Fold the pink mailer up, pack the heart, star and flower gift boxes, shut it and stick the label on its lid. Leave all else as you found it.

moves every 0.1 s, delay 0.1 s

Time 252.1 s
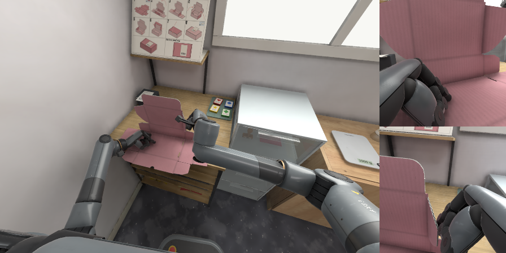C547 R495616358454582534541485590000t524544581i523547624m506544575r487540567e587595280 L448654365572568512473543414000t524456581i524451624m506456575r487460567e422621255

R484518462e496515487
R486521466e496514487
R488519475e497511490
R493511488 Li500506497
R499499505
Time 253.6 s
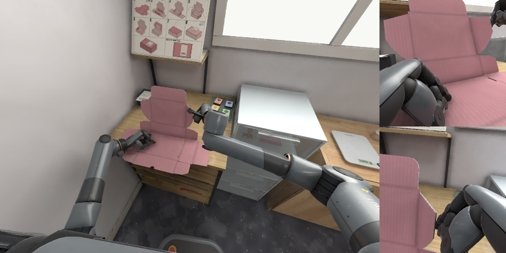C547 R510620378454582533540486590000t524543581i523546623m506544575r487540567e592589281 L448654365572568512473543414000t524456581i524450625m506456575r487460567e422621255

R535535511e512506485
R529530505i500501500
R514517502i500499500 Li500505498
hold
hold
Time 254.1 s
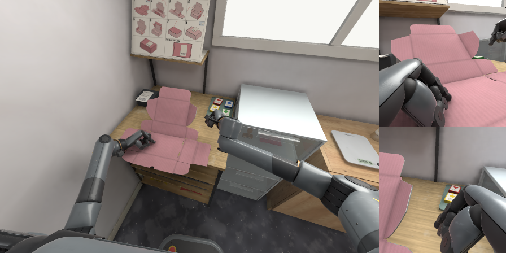C547 R523632381454582533540486590000t524544581i524548624m506544575r487540567e595591276 L448655365572569512473543414000t524456581i524450624m506456575r487460567e422621255

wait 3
R499502502
hold
hold
R492523505500498500500
R485545507500495500500i500499500
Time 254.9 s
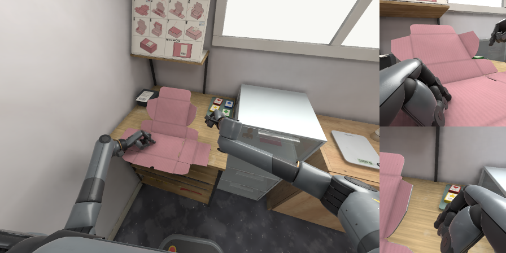C547 R522633382454582534540486590000t524544581i523547624m506544575r487540567e594593277 L448655365572569512473543414000t524456581i524450625m506456575r487460567e422621255

R481552507499494500500e475518502
R480546504499495500500e475515503
R477526496499497499500i500499500e483510502
R475504487498497497500e494502503
R480487483495496493500e504489508
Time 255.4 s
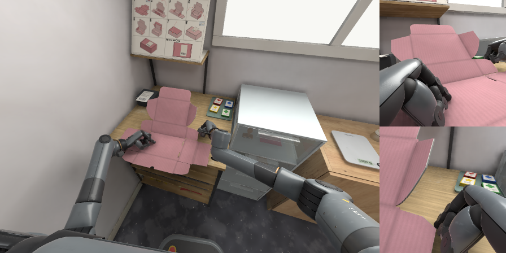C547 R512652381452583528533487594000t523544580i524547624m506544575r487540567e585599278 L448654365572568512473543414000t524456581i524450625m506456575r487460567e422621255

R480482480493494490500e507481513
R475481481494495491500 L502515498i500504498
R471483484496498495500 Li500504498
R467487492
R465492500 Li500505498
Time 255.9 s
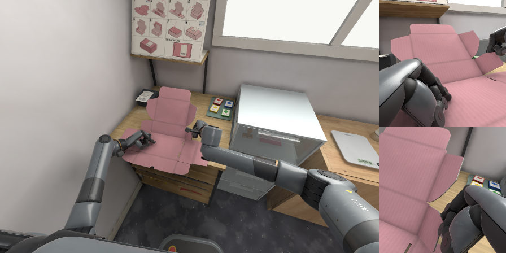C547 R500643371461590518525491596000t524544580i524548624m506544575r487540567e583594283 L448655365572569512473543414000t524456581i524450625m506456575r487460567e422621255

R468498507e475498513 L502515498
R475501509
R493493495i500499500
R510484476501499499500 L502513498
R513485463503497497500e530501486 L502501498497500503500
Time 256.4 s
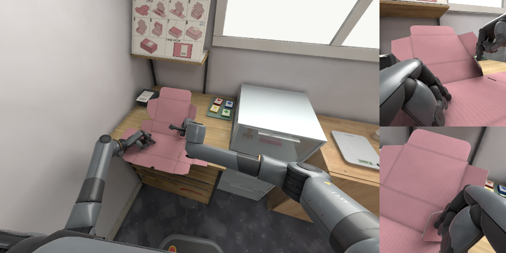C547 R490639369461590518525491597000t524544581i524548624m506544575r487540567e580594285 L449655365572568512473543414000t524456581i524450625m506456575r487460567e423621255

R505492457505495495500e525502485 L502488498496501504500
R497500453507493494500i500499500e517505485 L502481498494501508500
R493504451508492493500e512507485 L502480497491501513500i500501500
R492506450509491492500e508508486 L504485496489501515500i500499500
R491506451509491492500e506508487 L505489498489502515500
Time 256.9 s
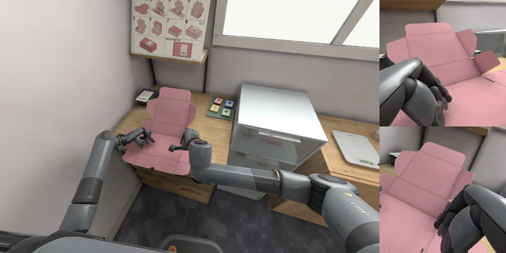C547 R491636344468591526512477597000t524544581i523547624m506544575r487540567e589597277 L449648363561579502466528410000t524457581i523454624m506456575r487460567e417619253

R491507453509491492500e504508489 L504492499489502515500
R491507453509492493500e502508490 L503493498489501515500
R491508452508492493500e500508490 L503492498490501515500
R491506455508492493500e498508492 L504492497490502515500
R495504472505495495500 L504493498489502514500
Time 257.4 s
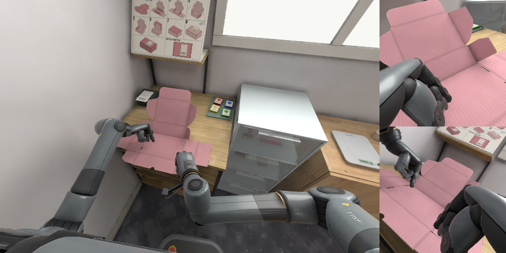C547 R486639318476590537492460591000t524544581i523547624m506544575r487540567e589601271 L450644361537591483460499408000t524457581i523453624m506456575r487460567e412615262

R498502491 L503494498489501515500
L503494498489501515500
L504493498489502515500
L504493498489502515500
L504493498489502514500
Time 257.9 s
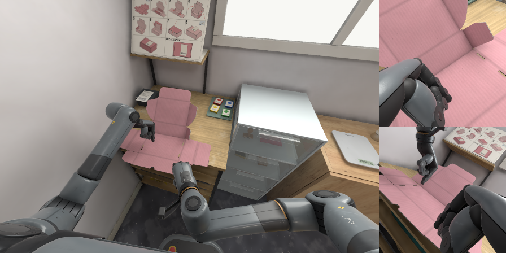C547 R485640314478589539488458590000t524544581i523547624m506544575r487540567e589602271 L451640359510592463462469413000t524457581i523453624m506456575r487460567e411609275

L504494498489502515500
L504494498490502515500
L504494497490501515500
L504494497490501514500e506485523
L503496499493501508500e502488515
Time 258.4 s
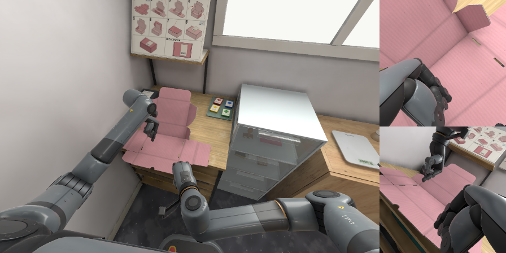C547 R485640314478589539488458590000t524544581i523547624m506544575r487540567e589602271 L453636357484582445472443423000t524457581i523453624m506456575r487460567e415602288

L500499500
hold
hold
hold
hold
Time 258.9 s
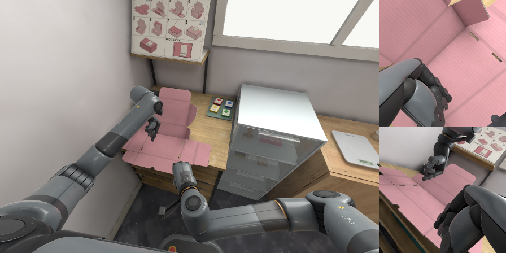C547 R485640314478589539488458590000t524544581i523547624m506544575r487540567e589602271 L453636356480579442474438426000t524457581i523453624m506456575r487460567e415601289

R501500499
R501499498
hold
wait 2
Lt500499503i500495502m500500502
Lt499501517i501483504m500499513r500501505
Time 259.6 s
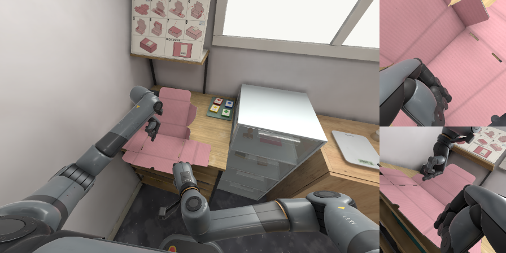C547 R485639313478589539488458590000t524544581i523547624m506544575r487540567e589602270 L453636356480579442474438426000t524457581i524452624m506457575r487460567e415601289

Lt496519537i503464504m500485534r501500526
Lt494549538i504455501m500455545r499474550
Lt495552522i504458496m500447533r495437546
Lt498533505m500458513r495436524
Lt499514498i501486496m500476501
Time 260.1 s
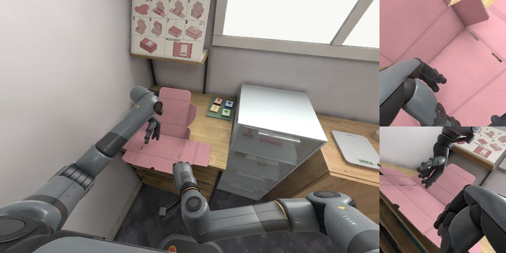C547 R485639313478589539488458590000t524544581i523547624m506544575r487540567e589602270 L453636356480579442474438426087t517507624i528402626m506405625r483407623e415601289

Lt500506498m500488499r499486498
Lm500494500
hold
Rt500500507i501509503
Rt497492528i502528505
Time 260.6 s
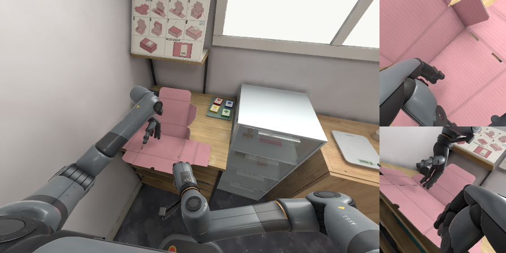C547 R485639313478589539488458590000t524544582i524549624m506544575r487540567e589602270 L453636356480579442474438426096t517512622i529397625m506393625r482393621e415601289

Rt495468541i504542503
Rt494450532i504547497
Rt496453513
Rt499473501
Rt500488498
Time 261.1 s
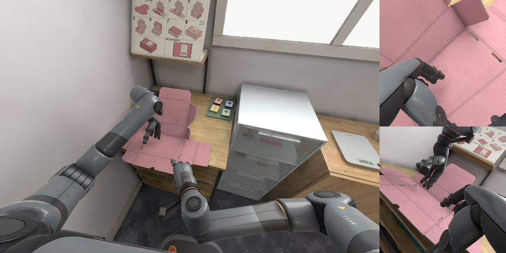C547 R485639313478589539488458590066t517491623i529604624m506544575r487540567e589602270 L453636356480579442474438426096t517513622i529397625m506393625r482393621e415601289

Rt500496499
hold
Ri500501500
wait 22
R516498511495504499500
R532497522489509497500
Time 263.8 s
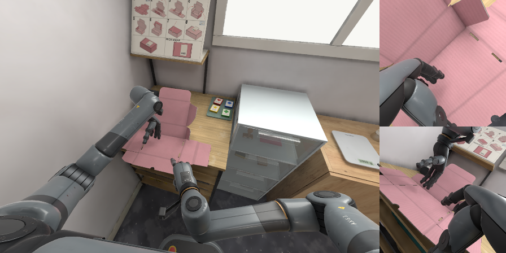C547 R488639315479591537490461591070t517487622i529604624m506544575r487540567e591601270 L453636356480579442474438426096t517513622i529396624m506393625r482393621e415601289

R538496526486511496500e517486502
R537496527487512496500e514485505
R534498530487512496500e509486507
R530500534486511496500e504487509
R522502541486510496500e495489516
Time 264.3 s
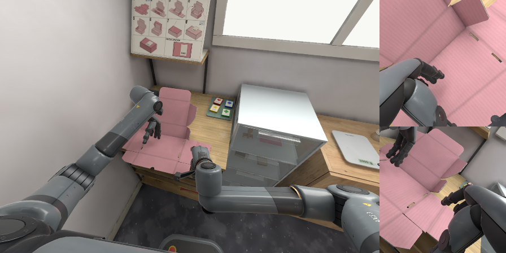C547 R507639331491599515509486599070t517487622i529604624m506544575r487540567e597593273 L453636357480579442474439426096t517513622i529396624m506393625r482393621e415601289

R515506547487509497500e486491522
R509508550487508497500e479492525
R507509549488508497500e475492524
R504515535492506498500
R502522518496503499500
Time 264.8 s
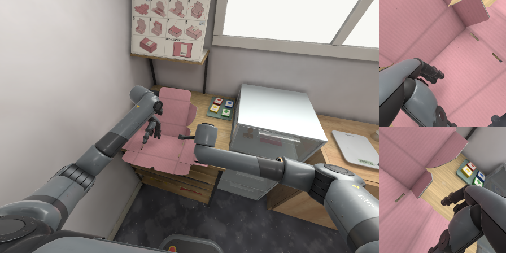C547 R513644354497600493523508597070t517487622i529604624m506544575r487540567e586589284 L453636356480579442474438426096t517513622i529396624m506393625r482393621e415601289

R501523506
R501520501
R500512499
hold
hold
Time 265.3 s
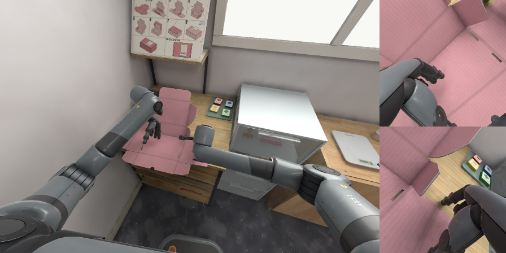C547 R513652356497600492524509597070t517487622i529604624m506544575r487540567e584592284 L453636356480579442474438426096t517513622i529396624m506393625r482393621e415601289

hold
Ri500502499
R499500498
R496499493
R495499490i501504499
R497499492
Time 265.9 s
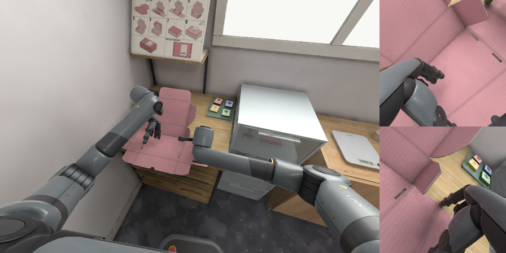C547 R512652353497600492524508597070t517487622i529603624m506544575r487540567e584593283 L453636356480579442474438426096t517513622i529396624m506393625r482393621e415601289

R498499494500502500500i500502499
R497500491500504500500
R496500489500505500500e499502500
R497500492
R499494496
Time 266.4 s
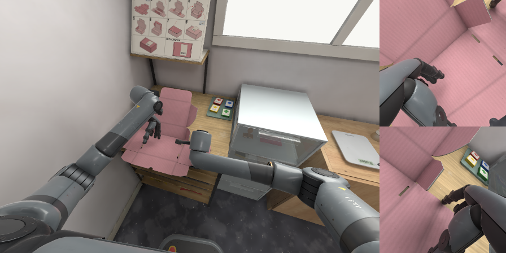C547 R510651349497600492529508595071t517487622i529606623m506544575r487540567e584594283 L453635356480579442474438426096t517513622i529396624m506393625r482393621e415601289

R500479499500500500500
R498471494503498501500
R493478478508494501500
R489488464512490502500e518503485
R487493459514489502500e518504483
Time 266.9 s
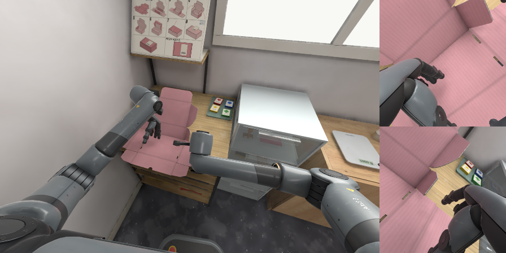C547 R508641340495600503521498598071t517487622i529606623m506544575r487540567e589593279 L453636356480579442474438426096t517513622i529396624m506393625r482393621e415601289

R484496459514489503500e513506484
R479499460513489503500e506509486
R473502462513489503500e498512489
R467506464514489503500e490515493
R463508465514490504500e484516496
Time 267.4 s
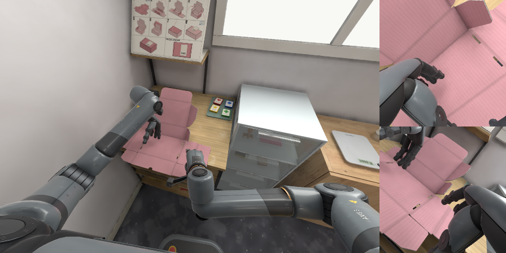C547 R495641321487595527502473596071t517487622i529606623m506544575r487540567e591598273 L453636356480579442474438426096t517513622i529396624m506393625r482393621e415601289

R462508466513490504500e480516497
R467507472511491503500e482513498
R482504485506495502500
hold
hold
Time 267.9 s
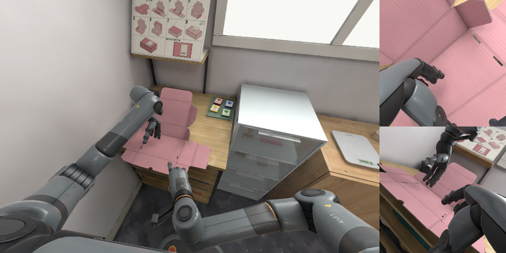C547 R481643310479589540493457590071t517487622i529606623m506544575r487540567e584604272 L453636356480579442474438426096t517513622i529396624m506393625r482393621e415601289

hold
hold
R500500500
hold
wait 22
R498502498502499500500 L500501500
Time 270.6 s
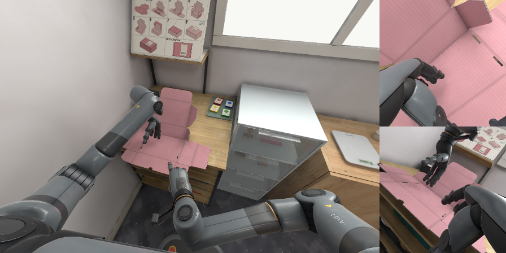C547 R482643310479589540493458590071t517487622i529606623m506544575r487540567e584604272 L453636356480579442474438426096t517513622i529396624m506393625r482393621e415601289

R486513490508498500500 L498509498500502501500
R474525482514497499500 L496517496500504501500
R470535482515497500500e464518494 L496518496500503500500
R473542487512497500500e465515493 L498516498
R481547497507498500500e470512492 L500516499
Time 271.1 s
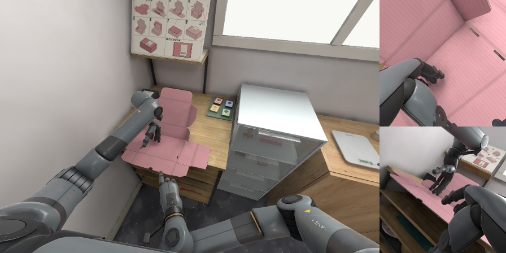C547 R470657304478579557489440579071t517487622i529606623m506544575r487540567e570611269 L451643355477579443471438427096t517513622i529396624m506393625r482393621e414603287

R490546507e478509493 L501514500
R500528522e492500502 L500513498i500498499m500496500
R507507533498500500500e505492511 Li500496498m500494499
R507484528496499500500e514488515 Li501494498m500492499
R505469516495499501500e519488514 Li501493497m500490499
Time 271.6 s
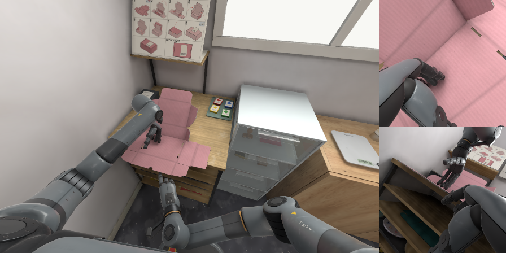C547 R469667314477579557488440579070t517487622i529604624m506544575r487540567e566611272 L452645357478581446471441424096t517513622i529399625m506399625r482394622e414603287

R504462514493499502500e521486513 Li501491497m500489499r500498499
R505462518491499502500e522484513 Li501491496m500489498
R507468526490498503500i501506498e521482513 Li501491496m500488498
R509476532491498503500e519481513 Li501490496m500487498
R510488535493499502500i501508497e514484511 Li501490496m500487498
